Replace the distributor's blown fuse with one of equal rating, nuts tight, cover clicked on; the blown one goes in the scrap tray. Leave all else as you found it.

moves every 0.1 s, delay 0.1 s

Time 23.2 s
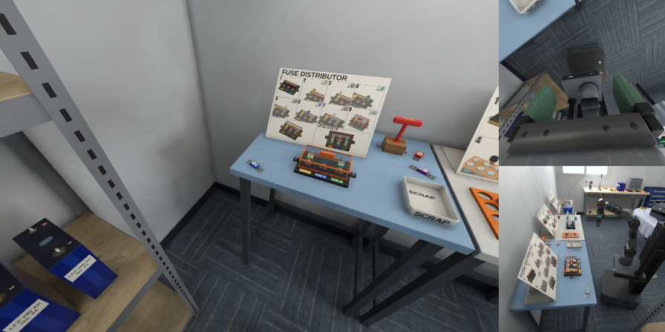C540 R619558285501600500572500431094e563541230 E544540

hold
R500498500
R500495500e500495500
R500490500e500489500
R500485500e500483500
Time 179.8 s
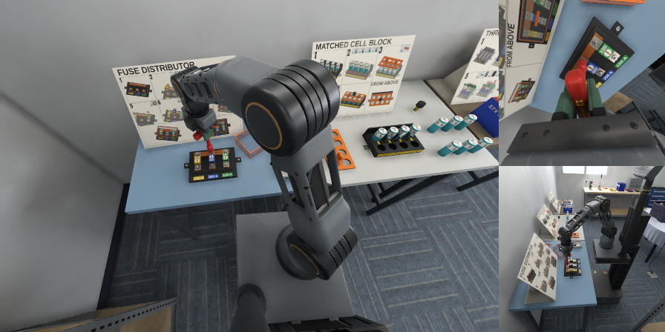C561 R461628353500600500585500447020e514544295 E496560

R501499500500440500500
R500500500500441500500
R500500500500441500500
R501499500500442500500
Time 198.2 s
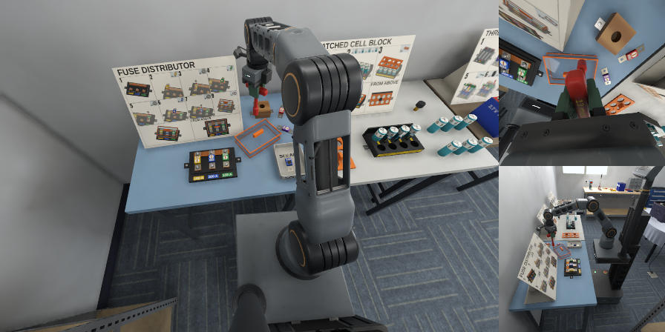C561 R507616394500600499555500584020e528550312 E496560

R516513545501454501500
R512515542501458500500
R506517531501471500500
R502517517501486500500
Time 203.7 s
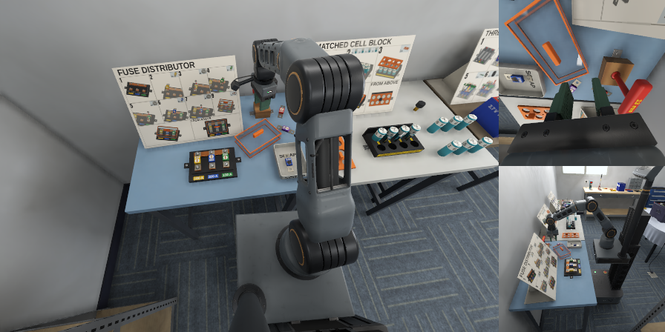C561 R511632387500600500453499588034e530548311 E496560

R496529460499485500500
R498524471500489500500
R499518481500494500500
R499510490
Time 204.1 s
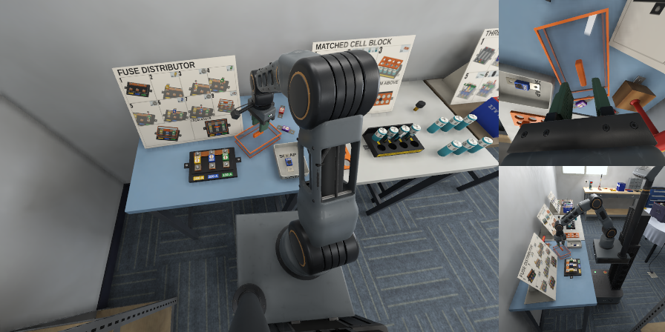C561 R510642374500600500439499580034e530545306 E496560

hold
hold
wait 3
R501500500500499500500
hold
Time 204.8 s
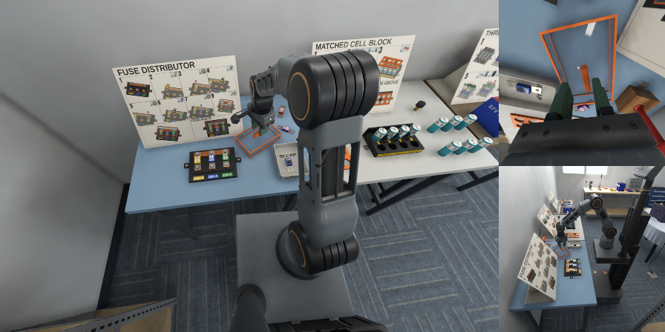C561 R509643373500600500439500579034e529545306 E496560

hold
hold
R498506504
R496513506
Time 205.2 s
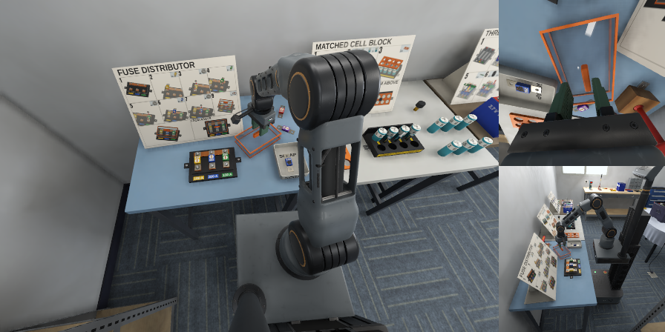C561 R510643373500600500438500579034e530545306 E496560

R497517505
R499516502500499500500
R500512500
R500509500
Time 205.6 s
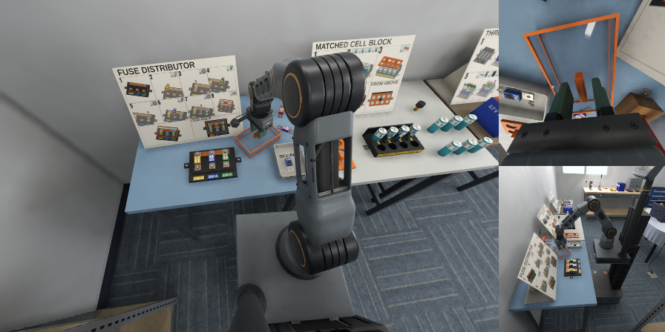C561 R508650375500600500438500578034e528548310 E496560

hold
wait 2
R500500500500500500466
hold
hold
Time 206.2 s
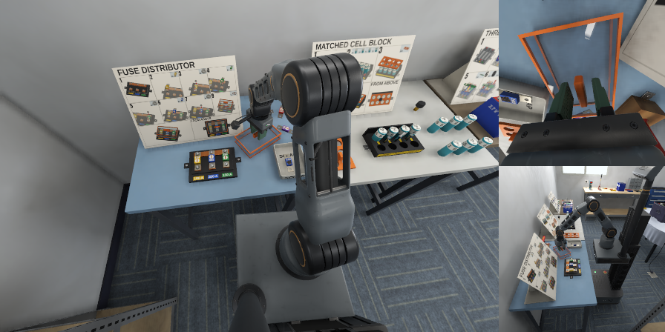C561 R508652375500600500437500578034e528549311 E496560

hold
hold
hold
hold
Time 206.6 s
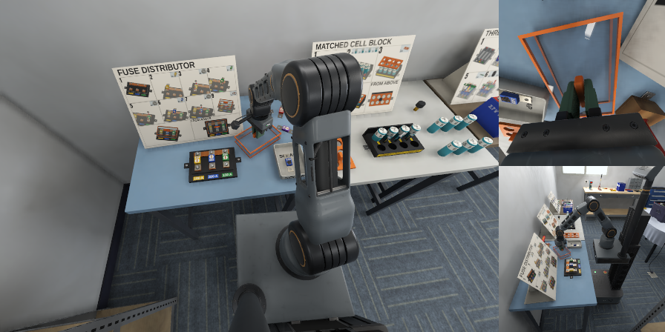C561 R508652375500600500437500578012e528549311 E496560

hold
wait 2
R500490498500501500500
R497479495500502500500
R488471487500506500500
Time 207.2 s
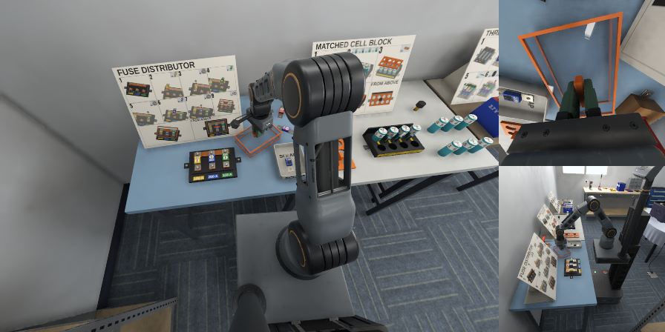C561 R508649374500600500438500579012e528548310 E496560

R479470479500510499500
R471473474500512499500
R465477473499512500500
R462482473499512500500
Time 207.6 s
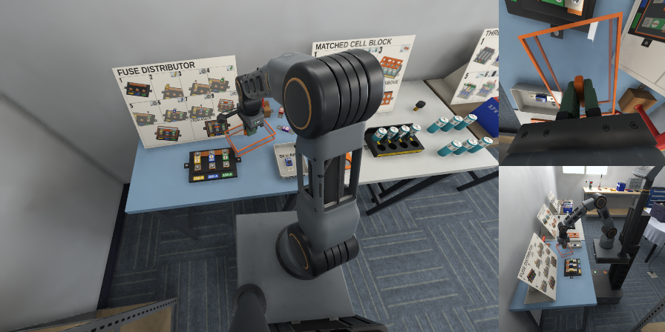C561 R498637365501600501451500587012e527542300 E496560

R459486474500512500500
R458491475500512501500
R457496476499512501500
R457504478500513500500
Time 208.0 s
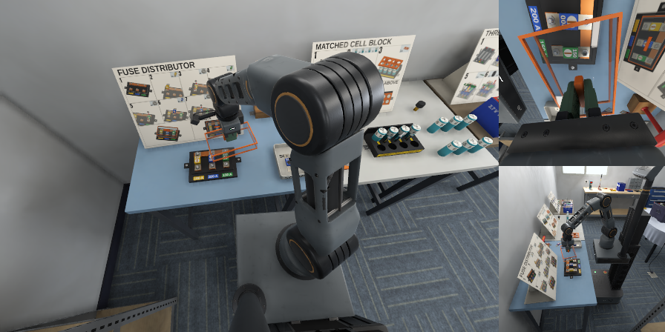C561 R480632353500600500468500595012e523540293 E496560

R458512481500512500500
R467520487500509500500
R479524494500506500500
R489524498500504501500
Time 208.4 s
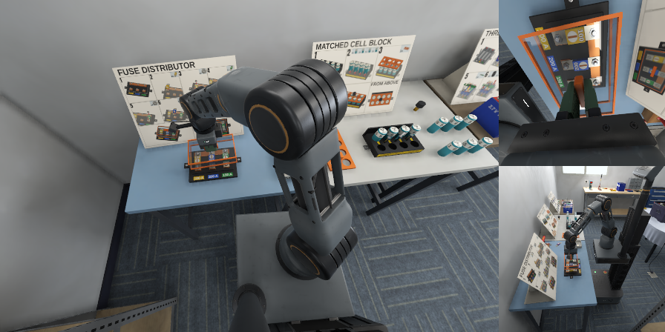C561 R465638345501600500483500599012e515542293 E496560

R497520500
R500511500
hold
hold
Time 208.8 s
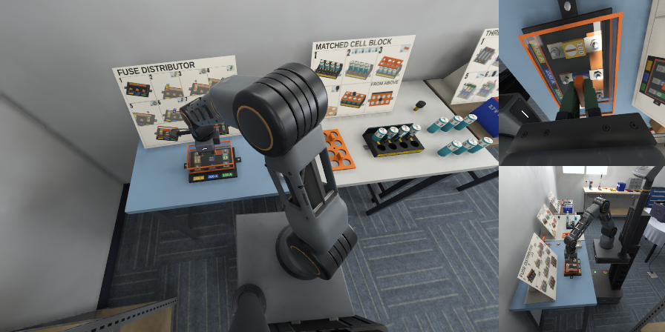C561 R463645345500600500486500599012e511545296 E496560

hold
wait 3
R501504499
R501508499500501500500
R501510500
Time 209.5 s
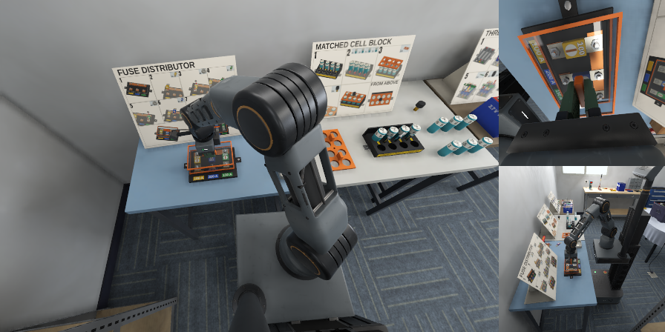C561 R463647345500600500486500599012e511546297 E496560

R501509500
R500509500
R500510500
R500514500
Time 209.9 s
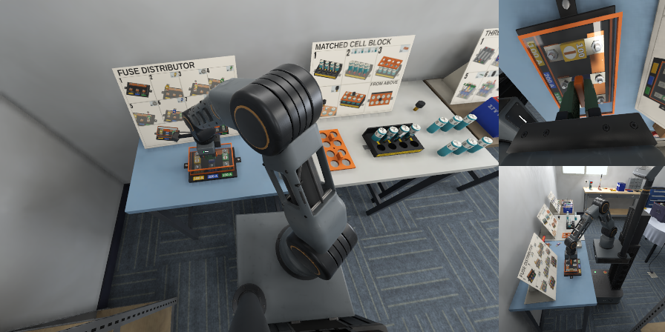C561 R463649345499600500486499599012e510547298 E496560

R500517500
R500517500
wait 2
R500510500
R500504500
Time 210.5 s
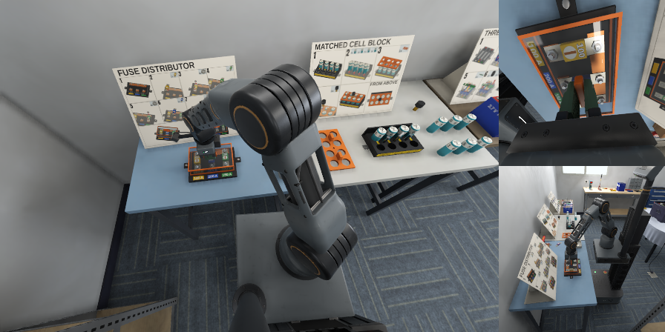C560 R462649346499600501486499599012e509547298 E496560

R500500500
R500498500
hold
hold
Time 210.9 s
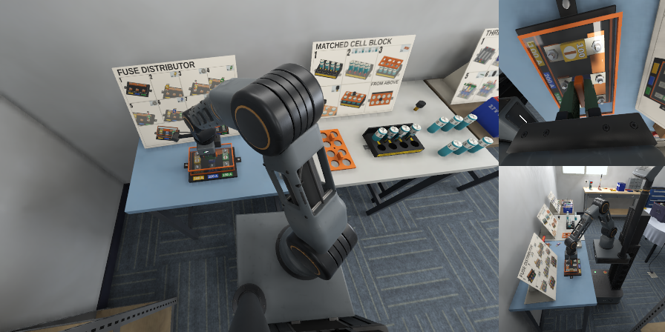C561 R463649345499600500486500599012e510546297 E496560

R500498500499500499528
hold
hold
hold
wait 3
